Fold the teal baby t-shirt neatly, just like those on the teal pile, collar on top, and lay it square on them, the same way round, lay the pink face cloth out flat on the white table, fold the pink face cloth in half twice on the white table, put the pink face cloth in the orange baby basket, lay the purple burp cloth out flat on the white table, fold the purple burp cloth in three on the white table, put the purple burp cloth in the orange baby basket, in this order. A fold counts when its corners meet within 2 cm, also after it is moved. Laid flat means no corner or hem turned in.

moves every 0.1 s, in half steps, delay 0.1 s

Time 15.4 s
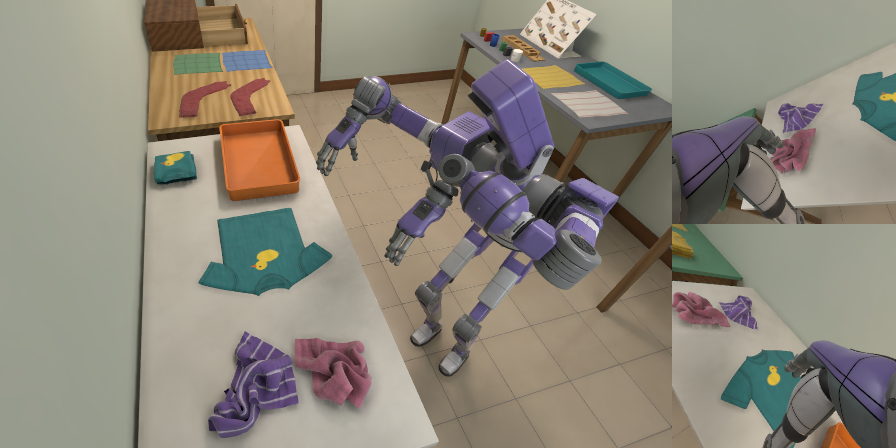C546 R519682490500600500423500436096t515488623i521606624m504606625r487607622e558675565 L560686414500600500577500564096t515512623i521394624m504394625r487393622e630650376

hold
B501499499
B504495495
B509490490
B513484485
B517480481
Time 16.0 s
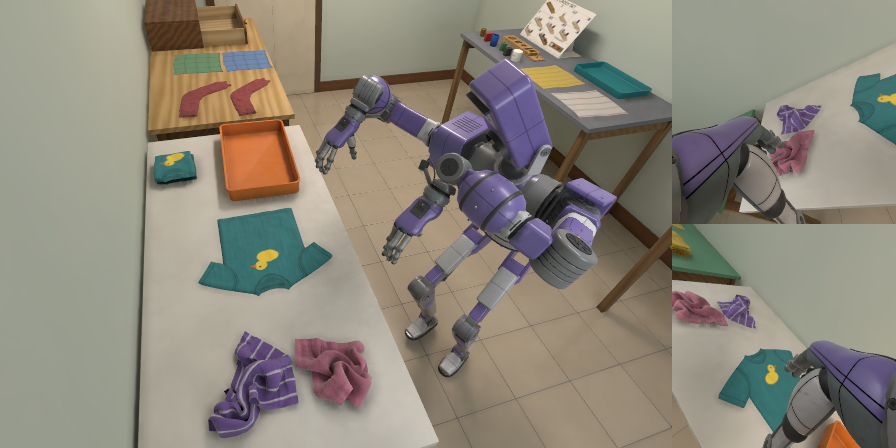C546 R517682492500600500422500437096t515488623i521606624m504606625r487607622e556675567 L557685416500600500578500563096t515512623i521394624m504394625r487393622e626650376

B521475476
B524471472
B527468469
B529465466
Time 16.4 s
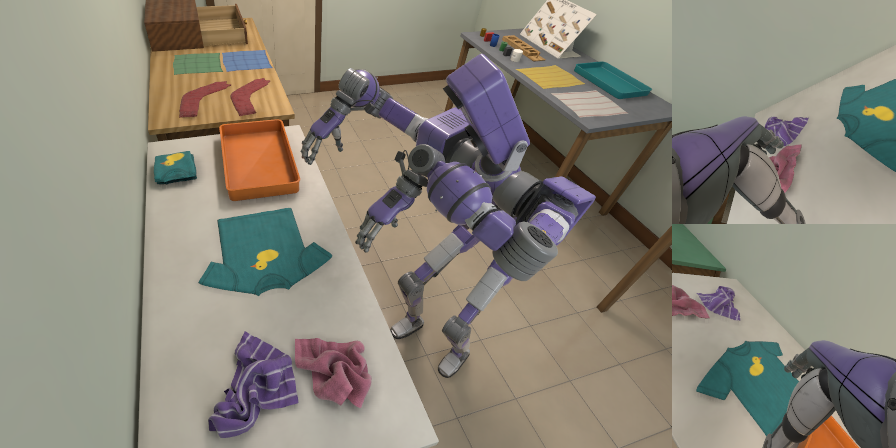C546 R505682504500600500418500442096t515488623i521606624m504606625r487607622e549675576 L540686425500600500582500558096t515512623i521394624m504394625r487393622e607650381

B531462464
B532461463
B532461462
B532460461
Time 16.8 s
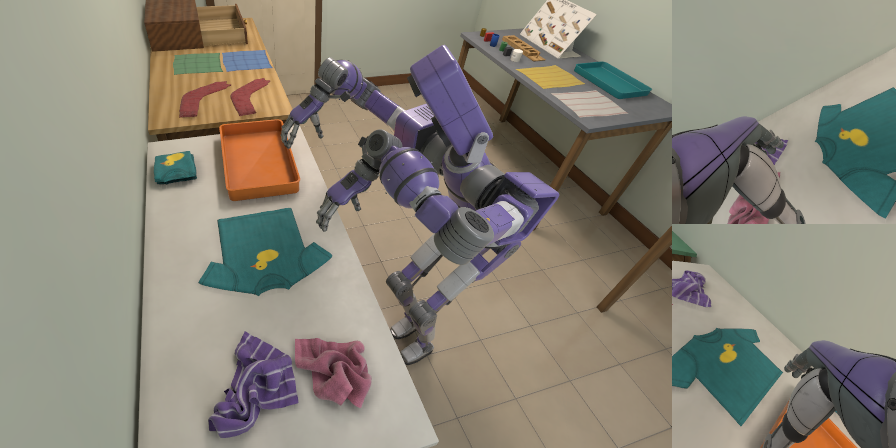C546 R488682523500600500413500451096t515488623i521606624m504606625r487607622e540675590 L514686442500600500587500549096t515512623i521394624m504394625r487393622e577650391

B532460462
B531462464
B530464465
B527467468
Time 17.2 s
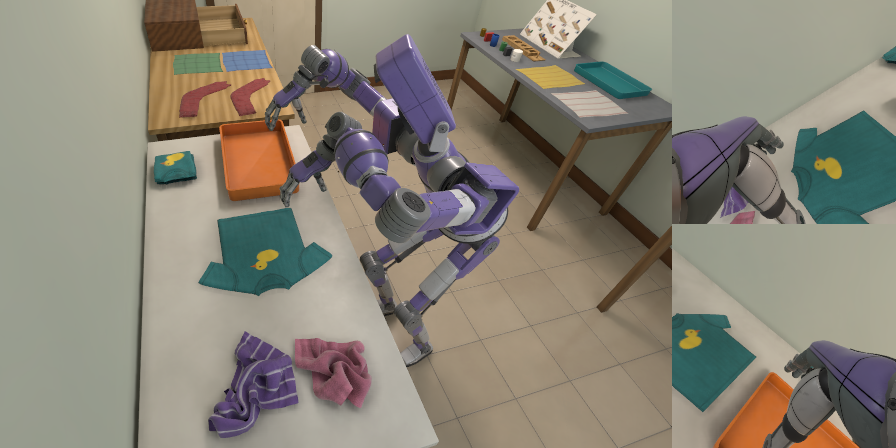C546 R472682546500600500408500461096t515488623i521606624m504606625r487607622e531675607 L490686462500600500592500539096t515512623i521394624m504394625r487393622e546650405

B525470471
B521474475
B517479480
B514483483
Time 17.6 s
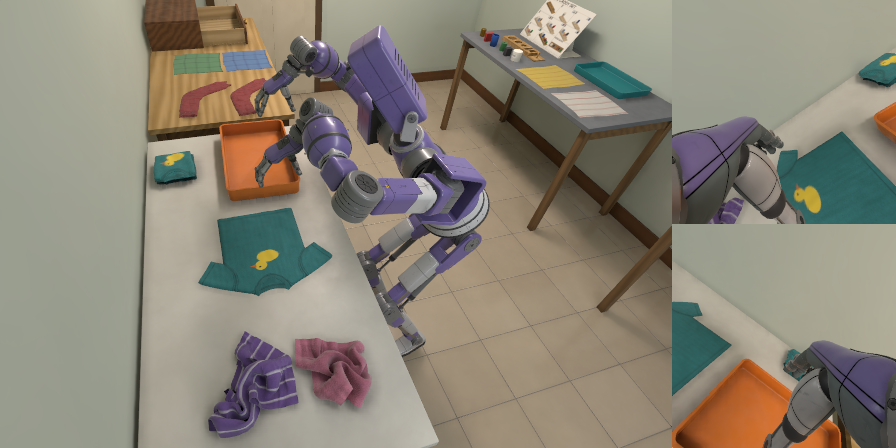C546 R462682565500600500405500469096t515488623i521606624m504606625r487607622e526675621 L472686480500600500595500531096t515512623i521394624m504394625r487393622e524650418

B511488488
B506494493
hold
hold
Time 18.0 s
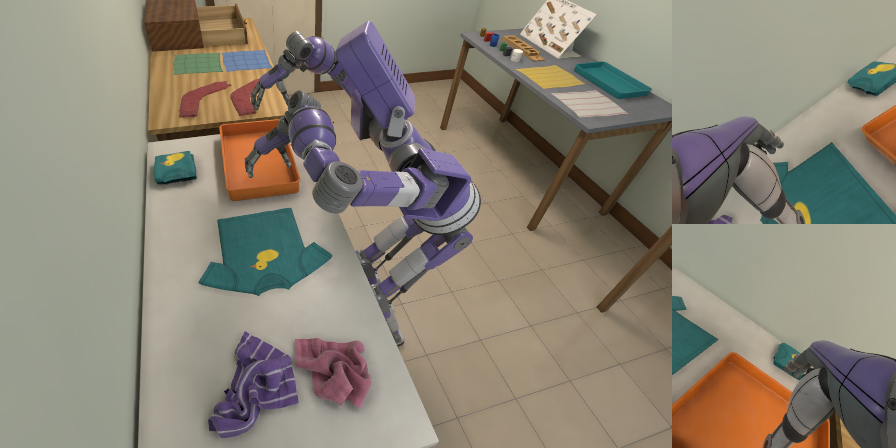C546 R458682574500600500404500472096t515488623i521606624m504606625r487607622e524675627 L465686488500600500596500528096t515512623i521394624m504394625r487393622e514650424

hold
hold
hold
hold
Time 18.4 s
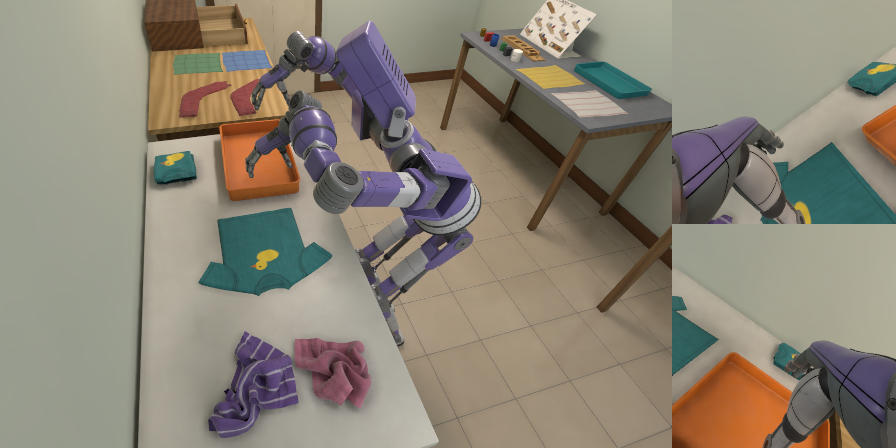C546 R459682574500600500404500472096t515488623i521606624m504606625r487607622e524675627 L466686488500600500596500528096t515512623i521394624m504394625r487393622e515650424

hold
R497502486t500505501i500495501m500495500r500495500 L495502492t500495501i500505501m500505500r500505500
R491506473t500510501i500490501m500489500r500490500 L488506482t500490501i500510501m500511500r500511500
R486510452t500511501i500488501m500488500r500488500 L481510471t500489501i500512501m500512500r500512500
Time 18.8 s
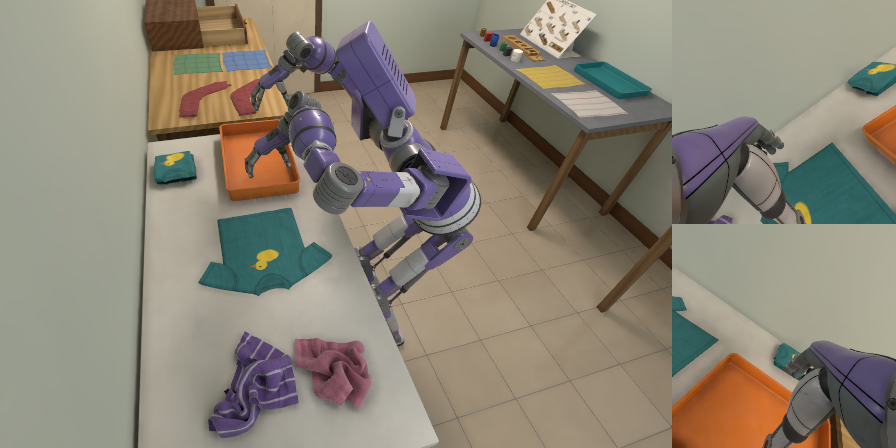C546 R458682572500600500404500472096t515491624i521602625m504604625r488604622e524674627 L465686487500600500596500528096t515509624i521398625m504396625r488396622e515650424

R483512439t500512500i500488500m500488500r500488500 L475514462t500488500i500512500m500512500r500512500
R479518426t500512500i500489500m500488500r500488500 L470520454t500488500i500511500m500512500r500512500
R476522420t500512500i500489500m500488500r500488500 L468524450t500488500i500511500m500512500r500512500
R475526417t500512500i500489500m500488500r500488500 L465526451t500488500i500511500m500512500r500511500
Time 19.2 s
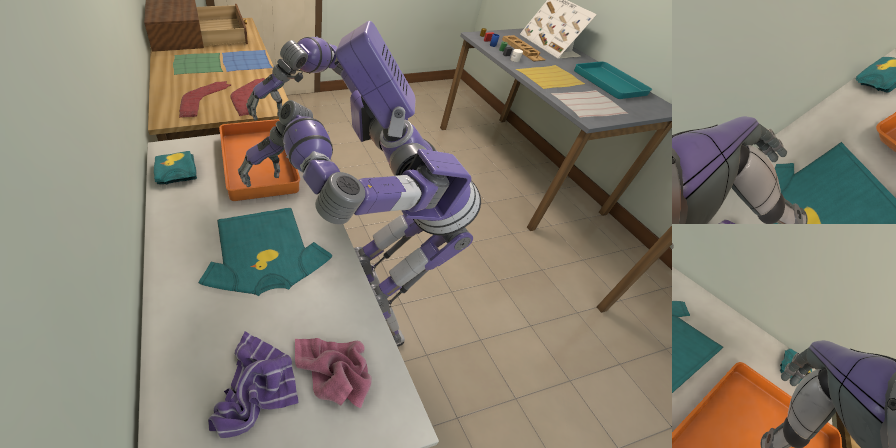C546 R454686559500600501404500472066t515506624i521587626m504587625r488588622e522661624 L460689479500600500596500528066t515494624i521413626m504413625r488412622e516654419

R474528419i500496500m500499500r500495500 L465530451i500504500m500501500r500505500
R474532423t499500500m500499500 L467532452t499500500m500501500
R472536425t500499500i500499500m500499500r500498500 L467536452t500501500i500501500m500501500r500502500e512518477
R474538426t501510499i500492499m500494499r500498500 L467536455t501490499i500508499m500506499e511520479
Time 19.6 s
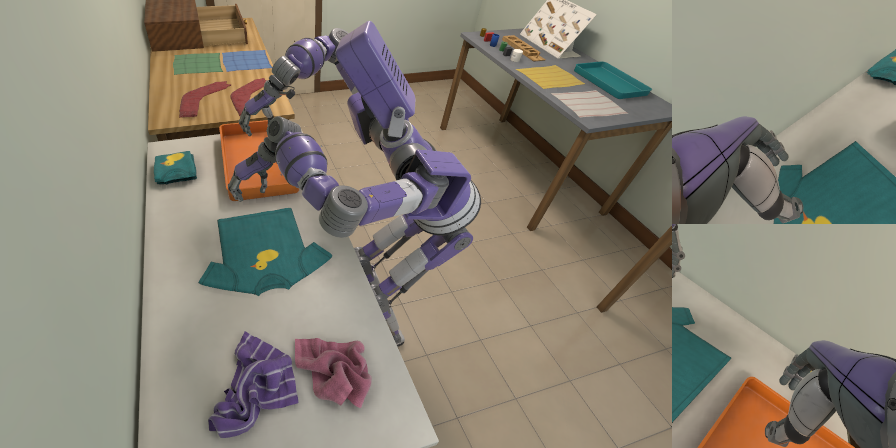C546 R449692542500600501404501472052t515514624i521580626m504582625r488580622e515644614 L453696469500600500596500528052t515486624i521419626m504418625r488420622e518659414

R475538429t500502500i500498500m500498500 L468538458t500498500i500502500m500502500e508520484
R475542432t500506500i500497500m500498500 L468540458t500494500i500503500m500502500e504528486
R475542439t500497500i500502500 L468540460t499503500i500498500e503526488
R473542442i500501500 L467542462i500499500
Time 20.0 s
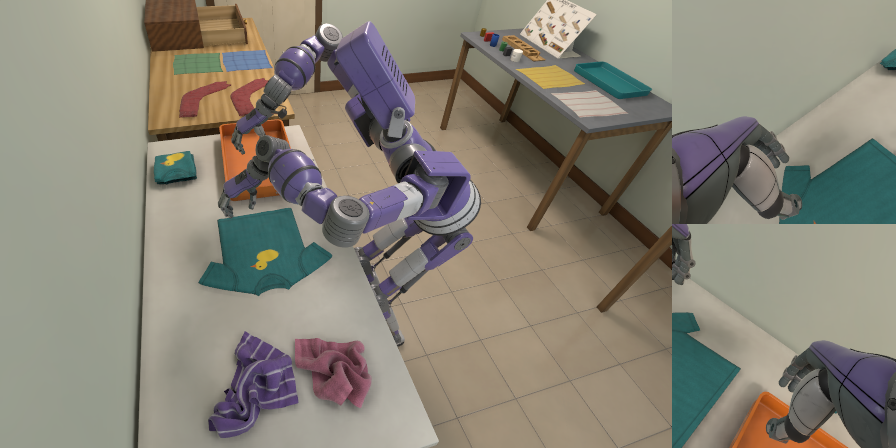C546 R444700528500600501404500472043t515519624i521576625m504578625r488579622e505636601 L446704460500600500596500528043t515481624i521424625m504422625r488422622e520664410

R475548443t500497500 L467546462t500503500
R476550446e452518450 L469546463
R475548450e451536461 L471546464
R473550456e450552467 L470548466
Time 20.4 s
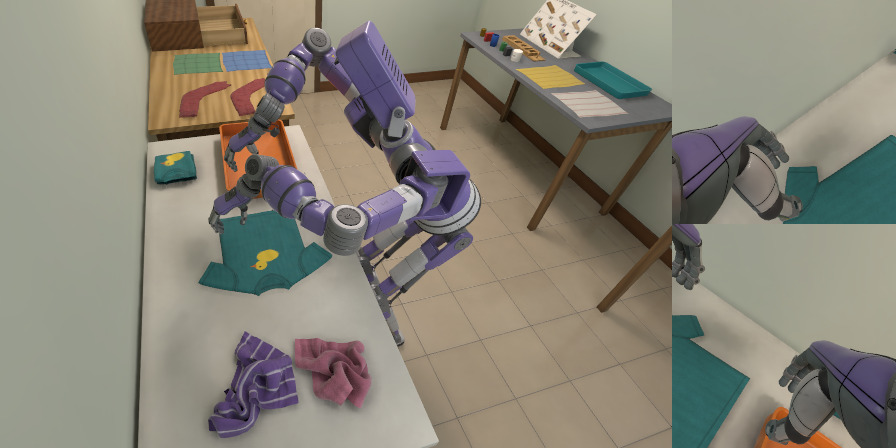C546 R439710516500600500404500472046t515516624i521577625m504577625r488578622e495636589 L439713452500600500596500528046t515484624i521423625m504423625r488422622e520669409

R473550456e454556472 L470548469
R474554459e457562474 L471550471
R475558462e459566471 L471554471
R475564465e464570474 L472560473
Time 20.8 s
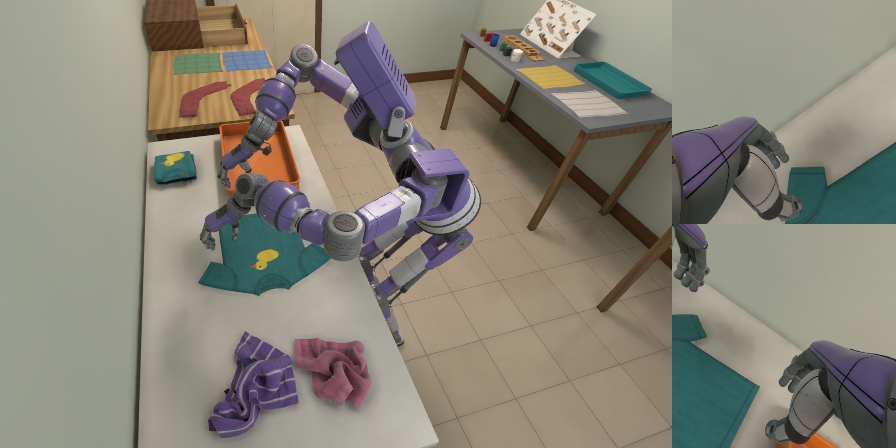C546 R433721507500600500404500472046t515516624i521577625m504577625r488578622e485647582 L433723445500600500596500528046t515484624i521423625m504423625r488422622e520674409

R476568468e469564470 L471562474
R476572470e475550465 L473566475
R478574471e479552467 L475568476
R479570474 L475564479
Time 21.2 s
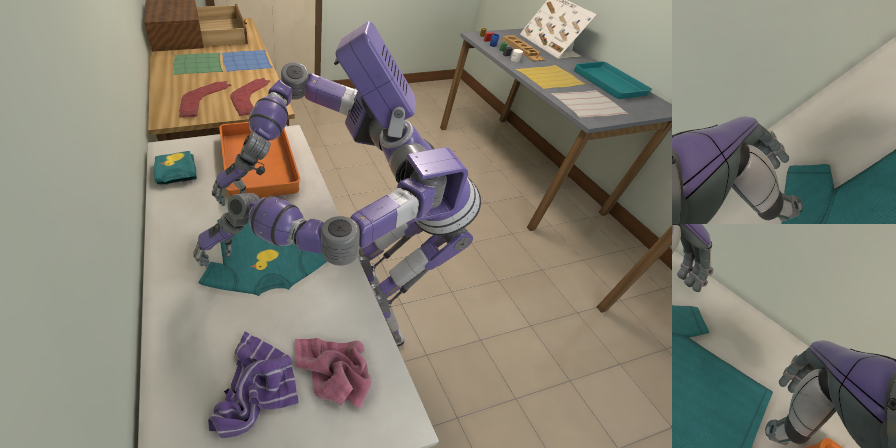C546 R428735500500600500404500472046t515516624i521577625m504577625r488578622e478660575 L427736440500600500596500528046t515484624i521423625m504423625r488422622e518681411

R481562481e488554478 L479556484
R486548489e492550487 L484544487
R490534493e497544498 L489530491
R495516497e498526499 L495516497
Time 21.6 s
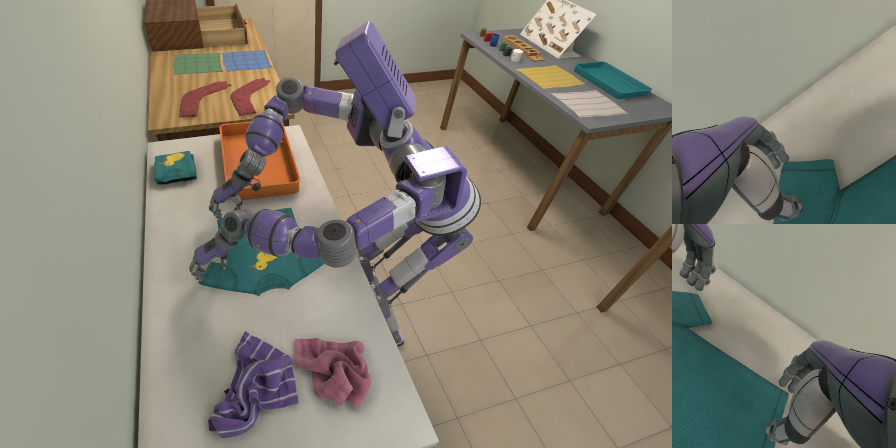C546 R425747497500600500404500472046t515516624i521577625m504577625r488578622e475671570 L423747437500600500596500528046t515484624i521423625m504423625r488422622e516687414

hold
R500500500
hold
hold
R500502500
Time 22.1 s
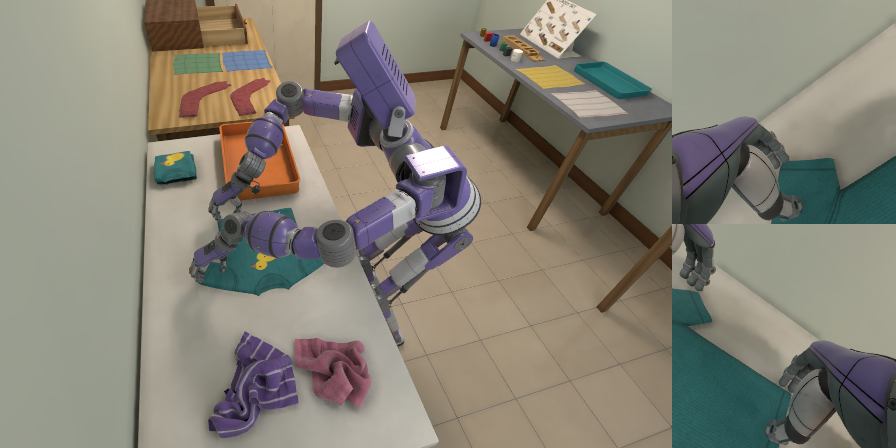C546 R424748497500600500404500472046t515516624i521577625m504577625r488578622e475674570 L423749437500600500596500528046t515484624i521423625m504423625r488422622e516688415

L501502498
R500504500 L501504498
R502506501 L503506499
R502508501500498500500 L503508499
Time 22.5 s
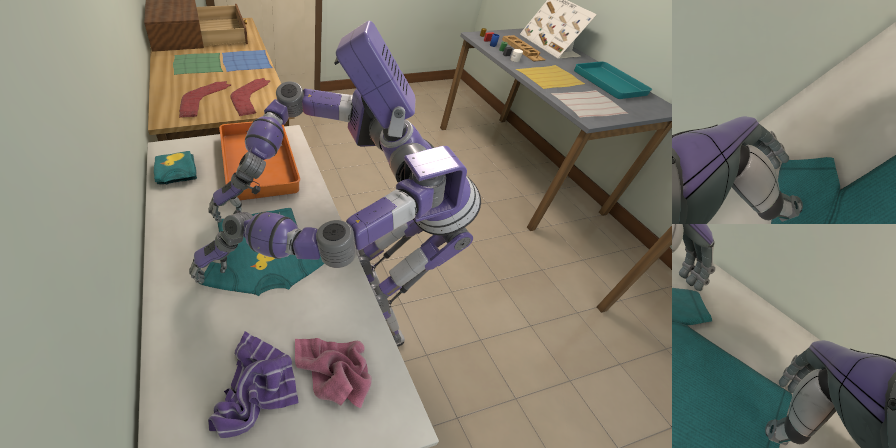C546 R424749497500600500404500472046t515516624i521577625m504577625r488578622e475674570 L423749436500600500596500528046t515484624i521423625m504423625r488422622e516688415

R502508501 L503508499500498500500
R500510500 L501508498
R501510498 L501508498
R501510498 L500508500
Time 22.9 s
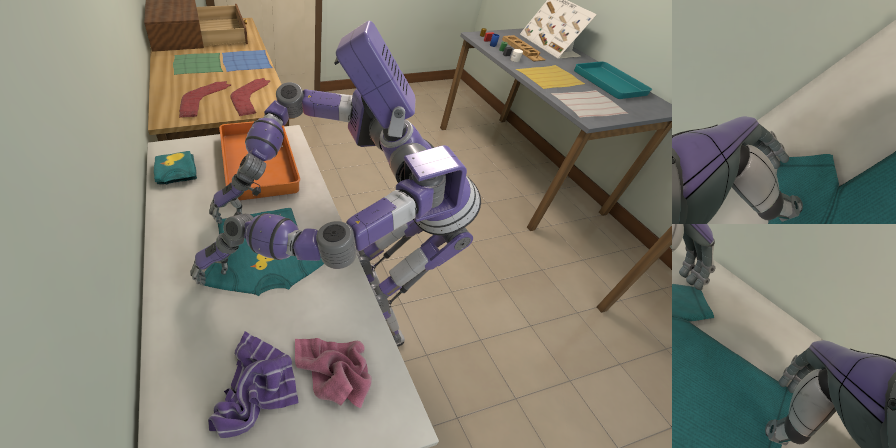C546 R424751497500600500404500471046t515516624i521577625m504577625r488578622e475675570 L424751436500600500596500529046t515484624i521423625m504423625r488422622e516689415

R502508501e501510503 L502508501
R500508500e501514503 L502508501
R500508500e501512503 L500508500
R500510500e500510500 L500510500
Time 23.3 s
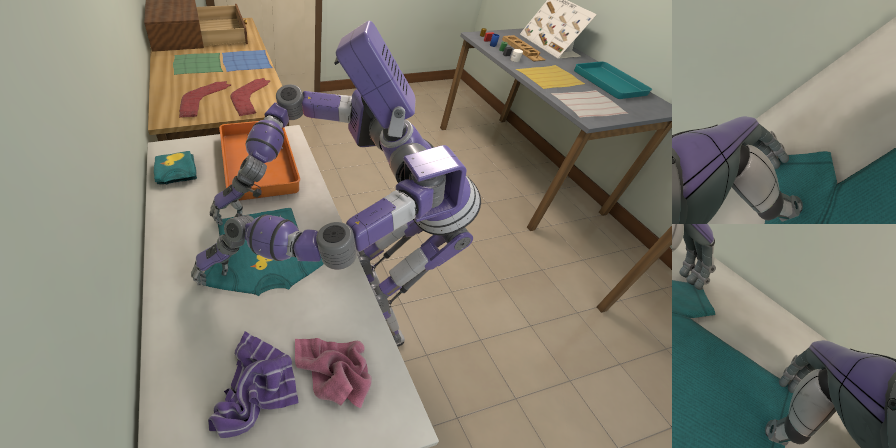C546 R425753497500600500404500471046t515516624i521577625m504577625r488578622e475677570 L424752436500600500596500529046t515484624i521423625m504423625r488422622e516690415

R500508500e500508500 L500510500
R500508500e499508497 L500508500
R500508500e500510500 L500508500
R500500500 L500500500
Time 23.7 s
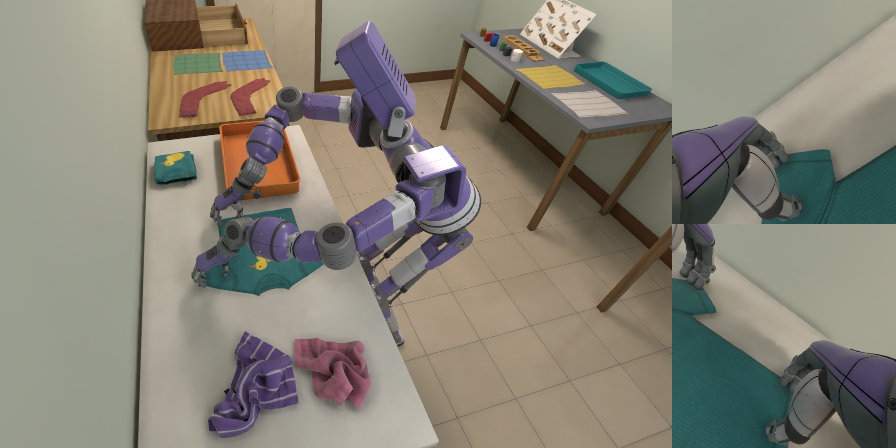C546 R425754497500600500404500471046t515516624i521577625m504577625r488578622e475679570 L424754436500600500596500529046t515484624i521423625m504423625r488422622e516691415

Rm500501500 Lm500499500
Ri500501500
hold
hold
hold
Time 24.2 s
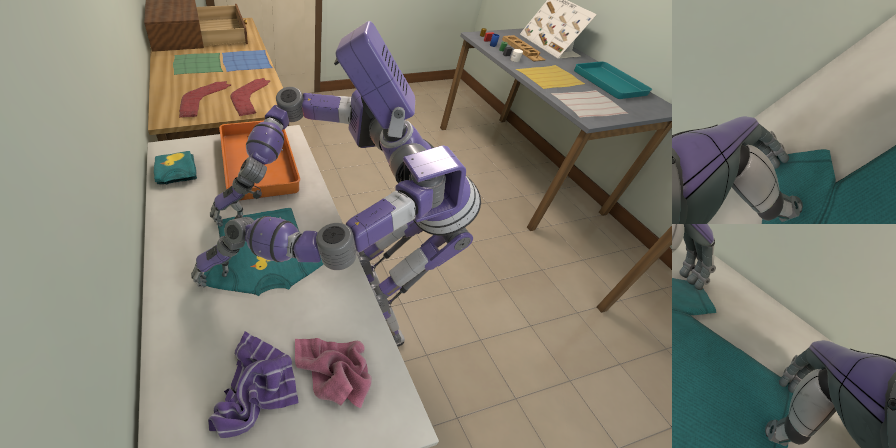C546 R425754497500600500404500471047t515516624i521578625m504578625r488578622e475679570 L424754436500600500596500529047t515484624i521423625m504422625r488422622e516691415

hold
R500502500 L501502498
R500504500 L501506498
R500506500 L500508500i500499500
R500506500 L500508500
L500510500
R500508500
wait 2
L500508500
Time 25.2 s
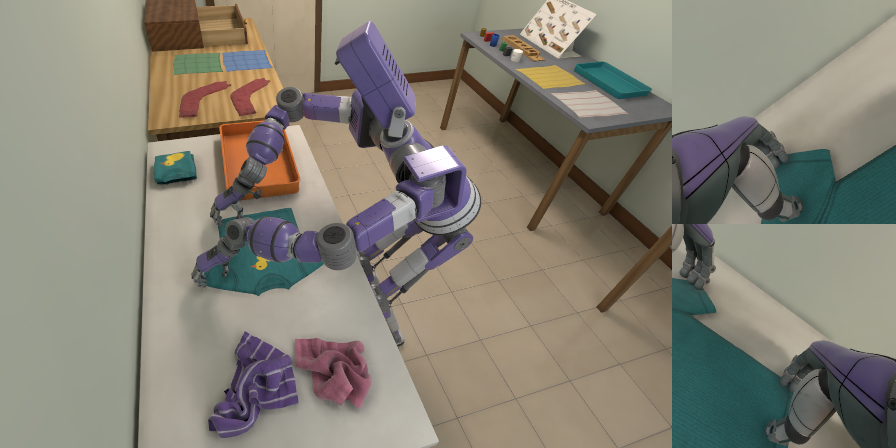C546 R425754497500600500404500471046t515516624i521577625m504577625r488578622e475680570 L424754436499600500596501529047t515484624i521422625m504422625r488422622e516691415

Ri500499500 Lm500500501
Rm500500501
hold
Rr500499500 Lm500501500
Rt500505500i500495500m500495500r500495500 Lt500495500i500504500m500505500r500505500
hold
Ri500495500m500495500r500495500 Li500505500m500505500r500505500
Rt500505500i500495500m500495500r500495500 Lt500496500i500505500m500505500r500505500
Ri500495500m500495500r500495500 Lt500496500m500505500r500505500
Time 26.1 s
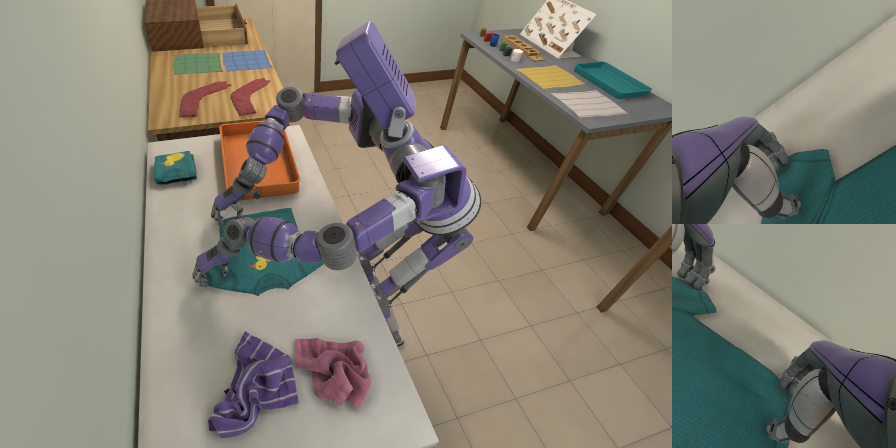C546 R425754497500600500404500471039t515518624i521573625m504573625r488573622e475680570 L424754436499600500596501529040t515481624i521426625m504427625r488427622e516691415

Rt500505500i500495500m500495500r500495500 Lt500495500i500505500m500505500r500505500
Rt500505500i500495500m500495500r500495500 Lt500495500i500505500m500505500r500505500
Rt500506500i500495500m500495500r500495500 Lt500495500i500505500m500505500r500505500
Rt500506500i500495500m500495500r500495500 Lt500494500i500505500m500505500r500505500
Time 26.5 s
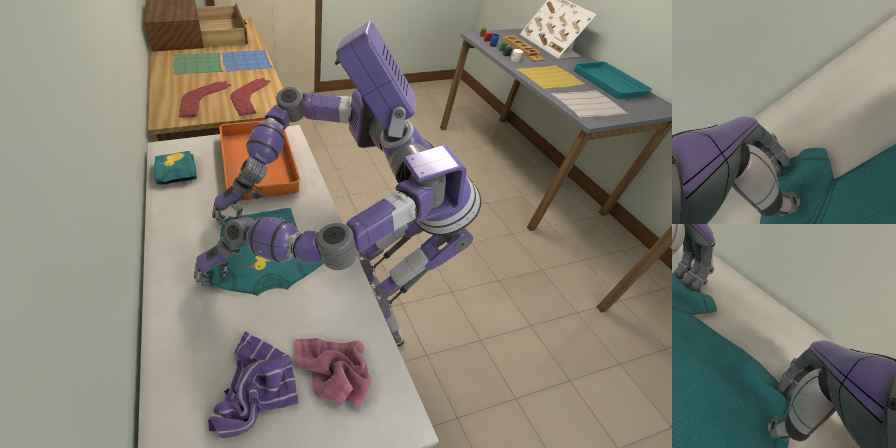C546 R425754496500600500404500471031t515520625i521567625m504567625r488567622e475679570 L424754436499600500596500529032t515479625i521431625m504433625r488433622e516691415

Rt500507500i500495500m500495500r500495500 Lt500494500i500505500m500505500r500505500
Rt500507500i500495500m500495500r500495500 Lt500493500i500505500m500505500r500505500
Rt501508500i500494500m500495500r500495500 Lt500493499i500505500m500505500r500505500
R499508502t501508499i500494500m500495500r500494500 Lt500492499i500505500m500505500r500505500
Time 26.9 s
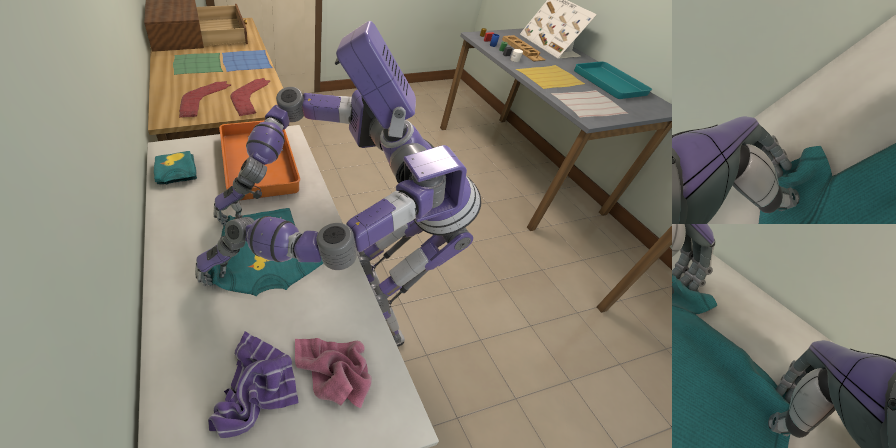C546 R425754496500600500404500471021t514525625i521561626m504560625r488560622e475679570 L424754436500600500596500529022t514474625i521436625m504439625r488439622e516691415

Rt501509499i500494500m500495500r500494500 Lt501493499i500505500m500505500r500505500
Rt500508499i500494500m500495500r500494500 Lt500495500i500506500m500505500r500505500
R500506500t500506500i500493500m500495500r500494500 Lt500495500i500506500m500505500r500506500
R500508500t500506500i500493499m500495500r500494500 Lt500495500i500506500m500505500r500506500
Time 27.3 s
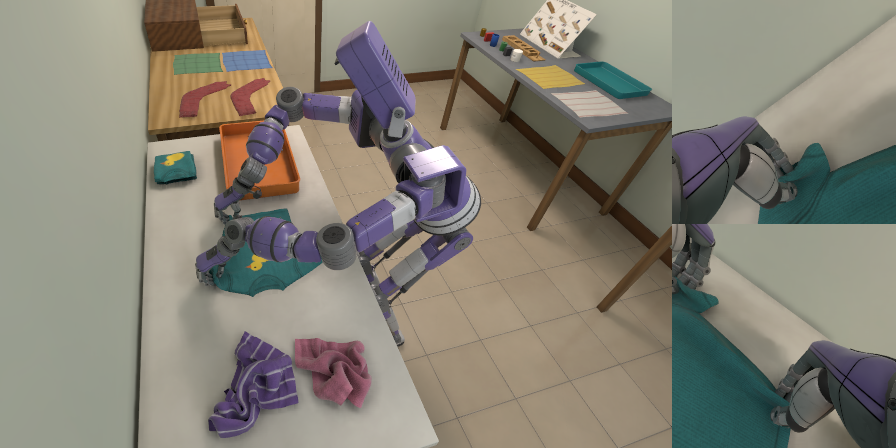C546 R425754496500600500404500471007t515533625i521555626m504555626r488553622e475679570 L423754436499600500596501529009t515467624i521441626m504445625r488446622e516691415

Rt500506500i500492498m500494500r500495500 Lt500495500i500507500m500505500r500506500
Rt500507499m500494499 Lt500494500i500507499m500506500
Rt501511497i499493498m500497499 Lt500494500i500508498m500506500
Rt502525491i498486494m501494496 Lt500493499i500507498
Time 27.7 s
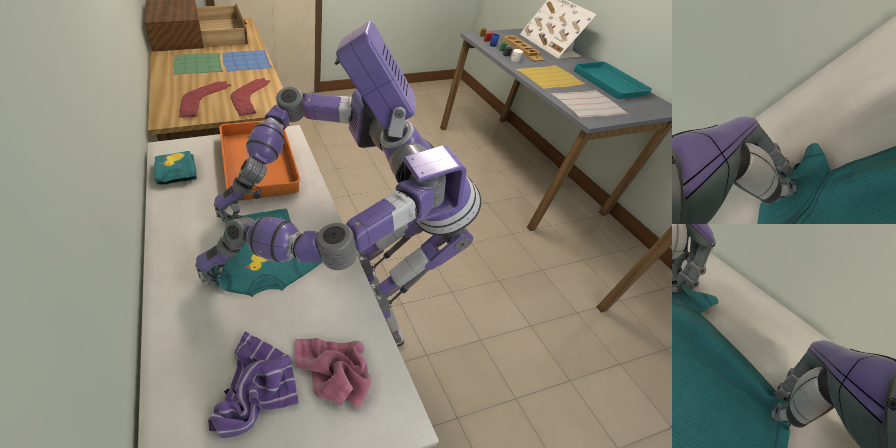C546 R425754496500600500404500471001t515534626i521550626m504549626r488548622e475679570 L424754436499600500596501529001t515464625i521448626m504450626r488452622e516691415

Rt504536483i497479490m501491494 Lt500488497i500508498m500504498
Rt505537482i498478489m501490494 Lt502475490i498515494m501508495
Lt504463482i497522490m501511493
Lt504462481i498523489m501512494
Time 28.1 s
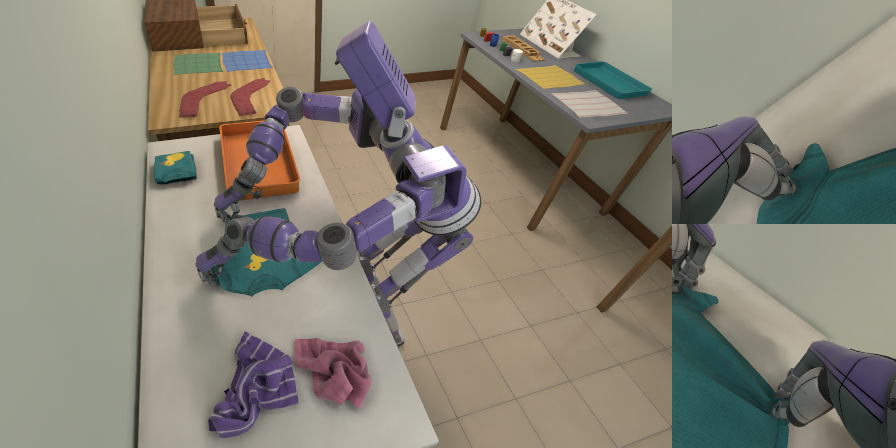C546 R425754496500600500404500471000t515537625i521550626m505549625r488547622e475679570 L424754436499600500596501529000t514463625i518449626m504451626r488452622e516691415

Lt505462481
hold
L500508500m498512493
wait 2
Lm498512493
L500510500
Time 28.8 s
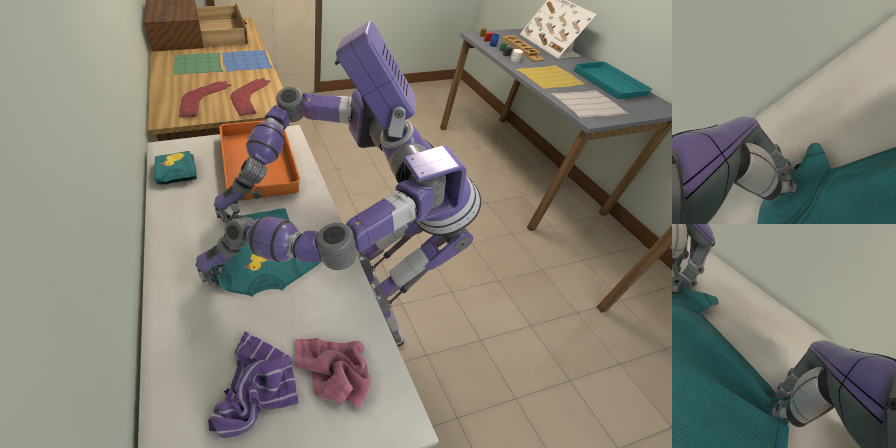C546 R425754496500600500404500471000t516537625i521550626m506549625r488547622e475679570 L424754436500600500596500529000t517463626i522449626m507451626r488452622e516691415

hold
hold
L500508500
R499510502
hold
R500508500
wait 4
L500510500
hold
hold
R500504500 L500504500
R502500501 L502500501
R502494501 L503492499
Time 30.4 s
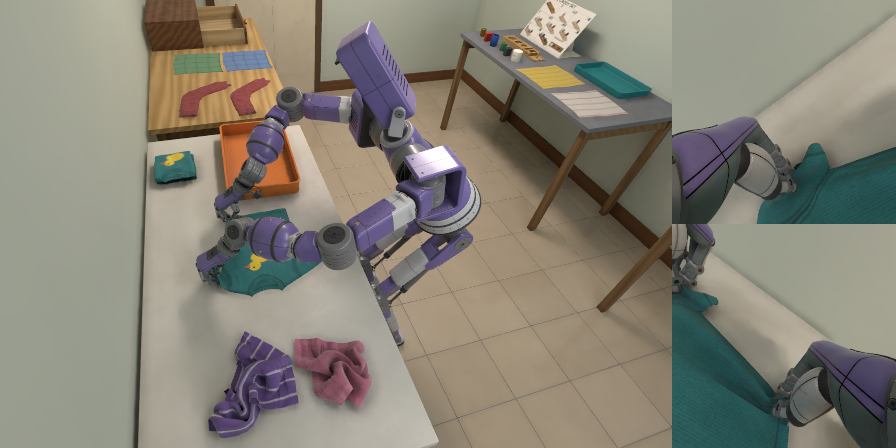C546 R425754496500600500404500471000t516537625i521550626m506549625r488547622e475679570 L424754436500600500596500529000t517463625i522449626m505452626r488452622e516691415

R502488501 L504482501
R502482501500502500500 L504472501
R502478501 L505470503
R500478500 L503470502
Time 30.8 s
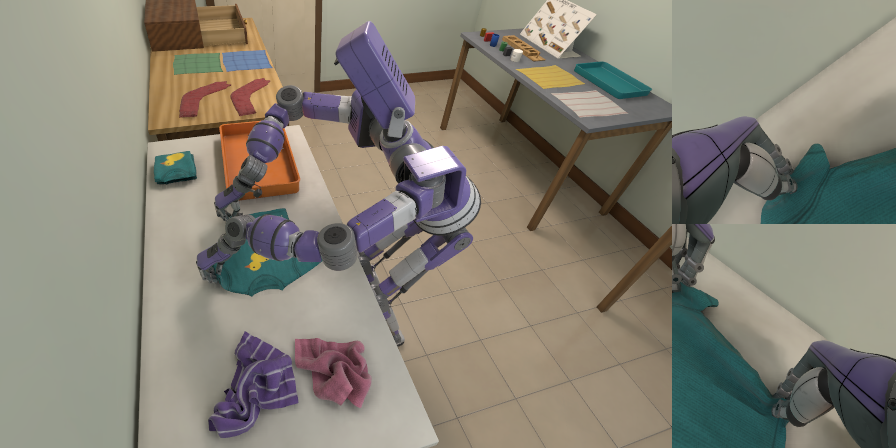C546 R425752497500600500404500472000t516537625i521550626m506549625r488547622e475678570 L425751436500600500596500529000t517463625i522449626m505452626r488452622e517690414

R500480500 L504468501
R499482502 L504468501
R499482502 L504470501
R497482501 L503470502
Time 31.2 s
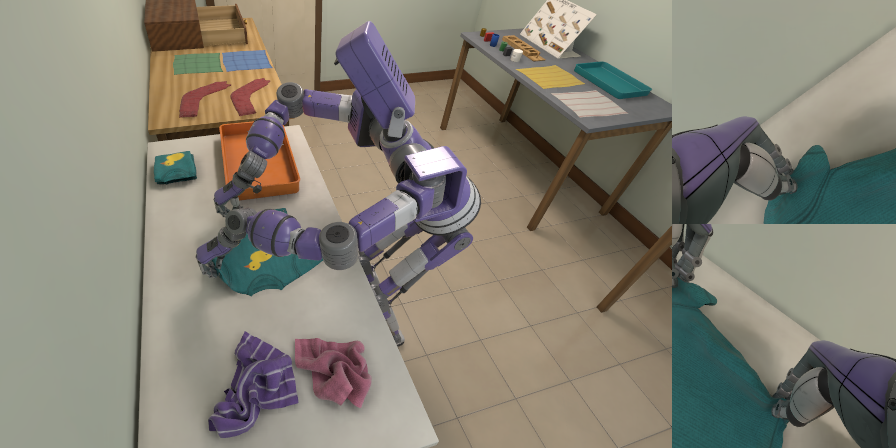C546 R425748497500600500404500472000t516537625i521550626m506549625r488547622e475676571 L426744437500600500596500529000t517463625i522449626m505452626r488452622e518687412

R497482498 L504468501e501478496
R497482498 L504470501
R497484498 L503470502
R496486499 L503470502
